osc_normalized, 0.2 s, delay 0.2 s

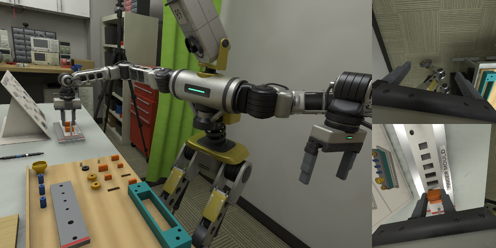R 330 -589 67, 0 0 -100, -97 25 -1, 32. L 169 450 206, 0 0 -100, 86 -51 0, 110. Base. Camera 743 481 441, -74 -60 -30, -65 75 11

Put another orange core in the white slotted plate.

[-0.002, 0.000, -0.027, 0.000, 0.000, 0.000, 0.62, 0.000, 0.000, 0.000, 0.000, 0.000, 0.000, -1.00, 0.000, 0.000, 0.000]
